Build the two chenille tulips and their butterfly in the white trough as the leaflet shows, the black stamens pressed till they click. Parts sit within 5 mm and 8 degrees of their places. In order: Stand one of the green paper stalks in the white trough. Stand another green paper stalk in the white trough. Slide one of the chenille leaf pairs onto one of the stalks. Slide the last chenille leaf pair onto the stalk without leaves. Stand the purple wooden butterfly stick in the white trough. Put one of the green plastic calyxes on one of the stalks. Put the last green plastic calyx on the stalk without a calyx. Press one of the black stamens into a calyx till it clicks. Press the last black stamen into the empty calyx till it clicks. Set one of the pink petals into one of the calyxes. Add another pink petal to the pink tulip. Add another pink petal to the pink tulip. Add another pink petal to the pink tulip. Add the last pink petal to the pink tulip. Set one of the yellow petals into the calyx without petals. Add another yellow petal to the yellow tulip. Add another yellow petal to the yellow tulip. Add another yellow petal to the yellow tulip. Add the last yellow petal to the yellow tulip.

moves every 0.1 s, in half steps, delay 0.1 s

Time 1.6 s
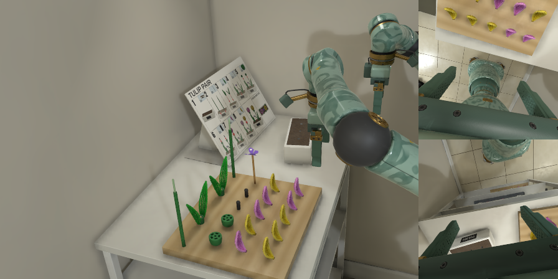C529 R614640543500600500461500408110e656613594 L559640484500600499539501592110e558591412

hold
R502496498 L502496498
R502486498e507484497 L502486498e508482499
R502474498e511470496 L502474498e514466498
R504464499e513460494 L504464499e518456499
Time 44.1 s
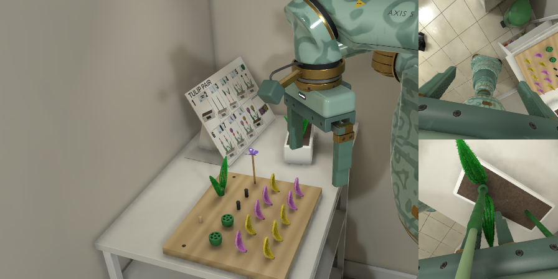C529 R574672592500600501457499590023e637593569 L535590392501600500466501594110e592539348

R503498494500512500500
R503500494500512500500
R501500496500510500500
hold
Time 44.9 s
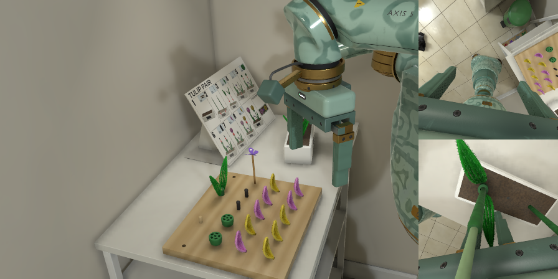C529 R574672591500600501467499594023e638593568 L535590392501600499466501594110e592539348

hold
hold
hold
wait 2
R502478500
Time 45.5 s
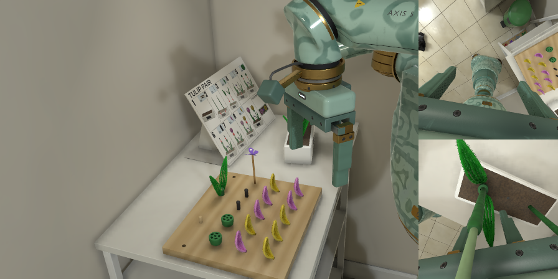C529 R574672591500600501467499594040e638593568 L535590392501600500466501594110e592539348

R502454500
R500428498
R500408498
R497400495e507452497
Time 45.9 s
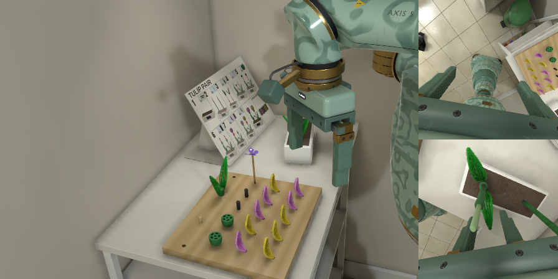C529 R574660591500600501467499594040e639588568 L535590392501600499466501594110e592539349

R491398492498498502500e500456498
R474404484498492502500e489456502
R454416470498486500500e470462511
R432442456498480500500e450476520
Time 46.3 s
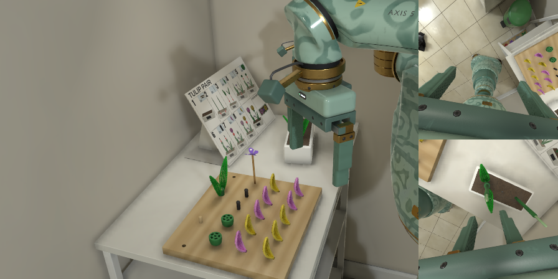C529 R570638589500600501463499593040e640577568 L535590392501600499466501594110e592539349

R420468448500476500497e437488524
R414492445500474500500e423500525
R412508443500474500500e417512524
R412518443498476500500
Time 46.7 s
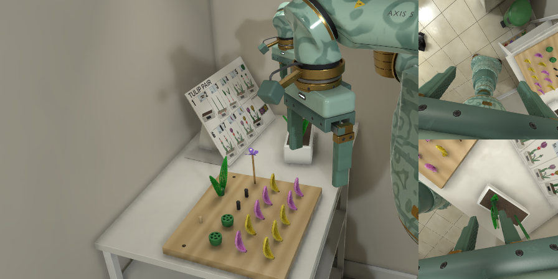C529 R553633577500600501447499585037e627574573 L535590392501600499466501594110e592539348

R414526445498476502500
R418534448500476502500
R418538448500476502500
R420542448500476502500
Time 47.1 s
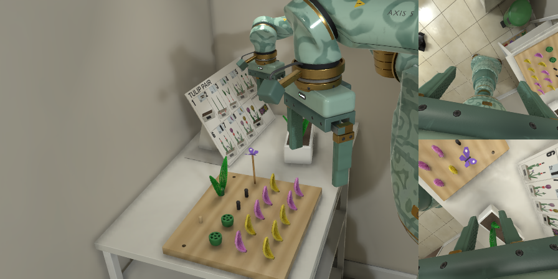C529 R534639565501600500432500574037e607577576 L535590392501600499466501594110e592539348

R422546448500476502500e412528493
R423550451500476500500
R423552452502478502500
R427556453502478502500
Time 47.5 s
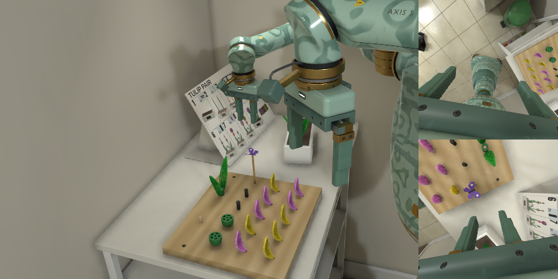C529 R517650554501600500420501560037e587582574 L535590392501600499466501594110e592538348

R429558453500478502500
R436560459500480502500
R447556467500484502500
R465546478500490502500
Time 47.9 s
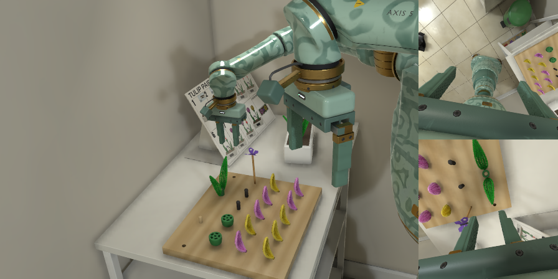C529 R502663544501600500412501547037e568586567 L535590392501600499466501594110e592538348

R482532489500494502500
R492516497
hold
hold
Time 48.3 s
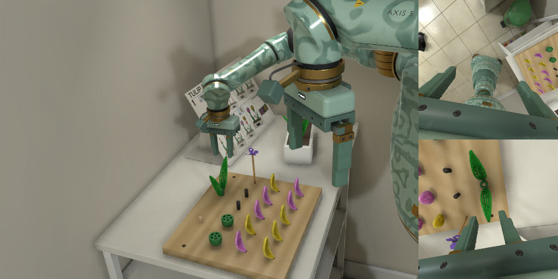C529 R498669542500600499410501544037e562589563 L535590392501600500466501594110e592538348

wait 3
R502498502
hold
R502498500
hold
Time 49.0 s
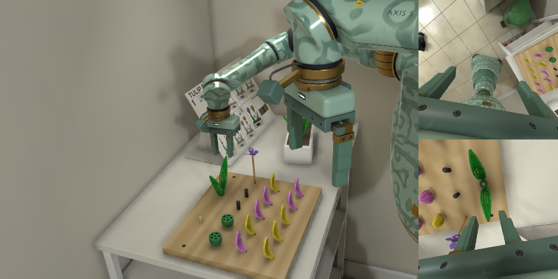C529 R498669542500600499410500544037e562589563 L535590392501600500466501594110e592538348

hold
R502520498
R503542496500500502500
R503554496
R502556498
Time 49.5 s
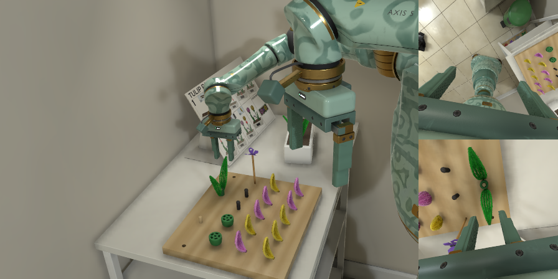C529 R498673542500600499410500544037e561590563 L535590392501600500466501594110e592538348

R500544498500500502500
R500528500
R502512500
hold
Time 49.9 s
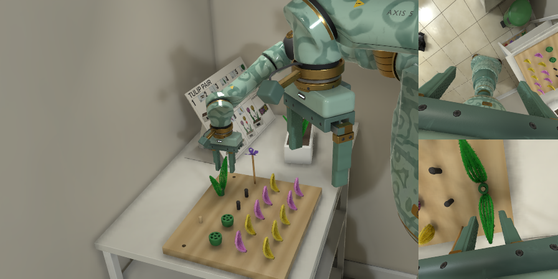C529 R498683542499600499410499544037e559594561 L535590392501600500466501594110e592538348

hold
R500500500500500500483
hold
hold
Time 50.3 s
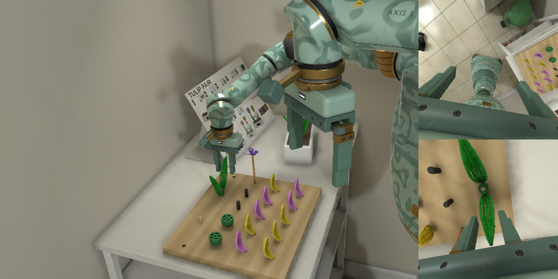C529 R499684542499600499410499544023e559594561 L535590392501600500466501594110e592538348

hold
R502498500500500500496
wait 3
R500478498
R502454500500502500500
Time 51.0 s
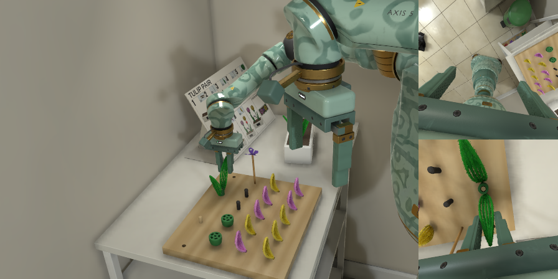C529 R499683542499600499410499544023e559594561 L535590392501600500466501594110e592538348

R512430510500510500500
R525416520500518500500
R543418534500530500500
R557426546500542498500
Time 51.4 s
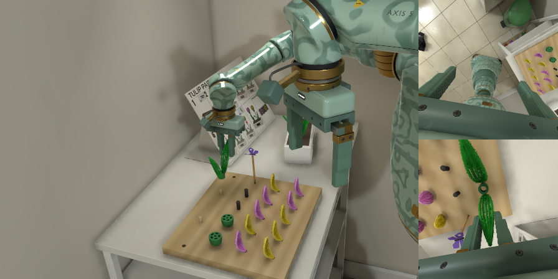C529 R502667544498600499415499553023e565588566 L535590392501600500466501594110e592538348

R566432554500548498500
R570436556500552498500e584478530
R572442557500554498500e585484525
R573444559498554500500
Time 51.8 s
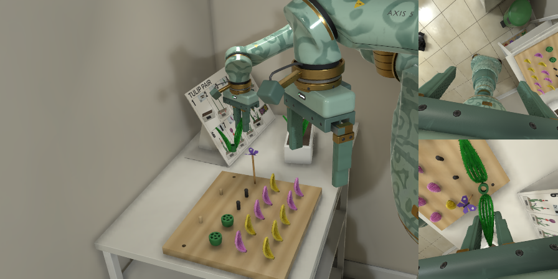C529 R517653556498600500440499580023e582582573 L535590392501600500466501594110e592539348

R573448559498554500500
R575450561500554498500
R575450561500554498500
R575452559500556498500e578488497
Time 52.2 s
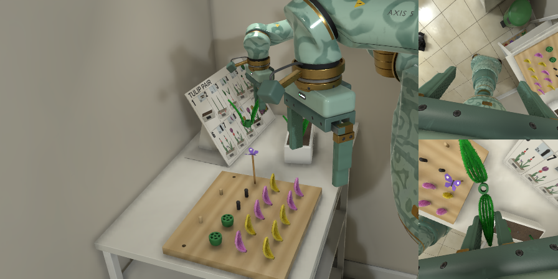C529 R532641569498600500476499597023e602578576 L535590392501600500466501594110e592539348

R577454560500556498500e576490493
R579454562498558498500e575486488
R578456564498558498500e567484485
R579460562500556500500
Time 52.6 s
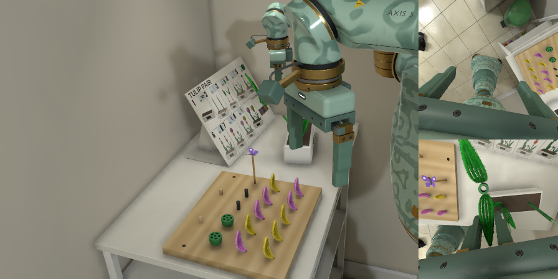C529 R549631582499600500519500598023e619575575 L535590392501600500466501594110e592539348

R579462562500558500500
R579464562500558498500
R575470561500556498500e541490483
R566480554500550498500e535498486
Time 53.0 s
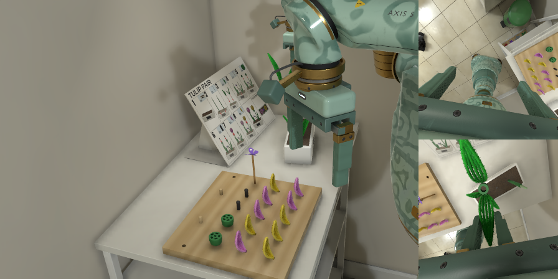C529 R566623596499600500559500581023e632571570 L535590392501600500466501594110e592539349

R548494539500534498500
R529504523500520498500
R514506511500510500500
R505502505500504500500
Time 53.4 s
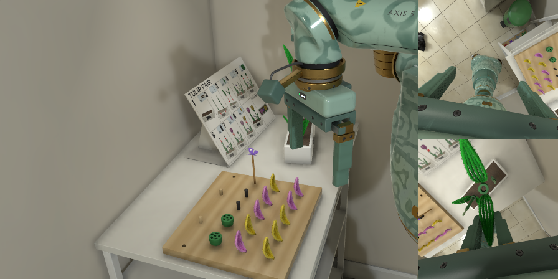C529 R575622604500600500576500565022e637571568 L535590392501600500466501594110e592539348

R502500502
R502500500
hold
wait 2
R509502508
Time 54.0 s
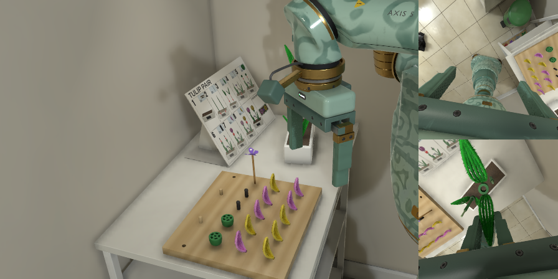C529 R576623604500600500576500564022e638571568 L535590392501600500466501594110e592539348

R515506517
R519510519500498500500
R515514517
R509520510500498500500
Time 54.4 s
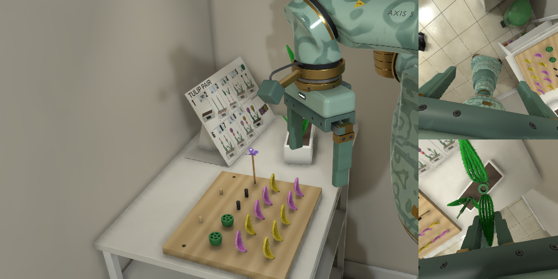C529 R578624607500600500576500565022e638572568 L535590392501600500466501594110e592539348

R503528505
R500530500
R500530500
R502530500e502524502
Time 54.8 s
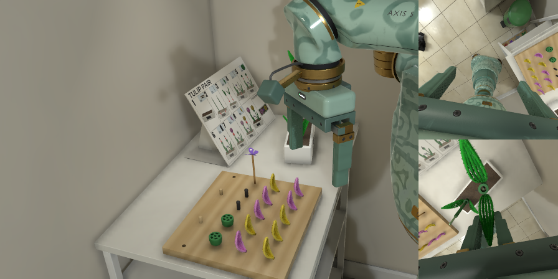C529 R579630608500600500575500566022e638574568 L535590392501600500466501594110e592539348

R502532500
R500538498
R500548500
R500566500
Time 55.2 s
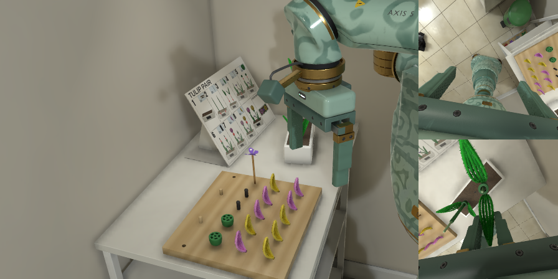C529 R579638608500600499575500566022e639579568 L535590392501600500466501594110e592539348

R500578500e500546500
R500568500e493542503
R500546500502500498500e498526500
R500522498
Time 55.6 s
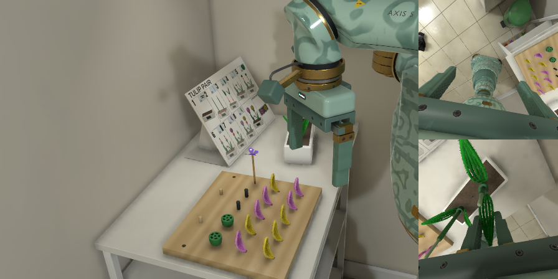C529 R579653608500600499576501565022e638587569 L535590392501600500466501594110e592539348

hold
hold
hold
R500518500
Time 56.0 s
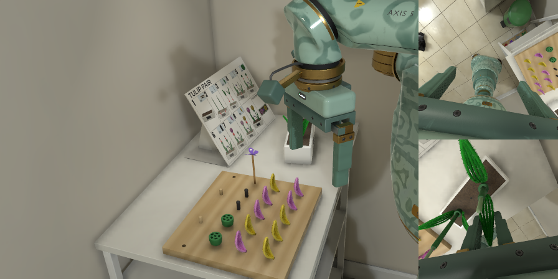C529 R579656608501600500576499565022e638589569 L535590392501600500466501594110e592538348

R500540500
R500554500
R500558500500498502500
R500546500e496530497
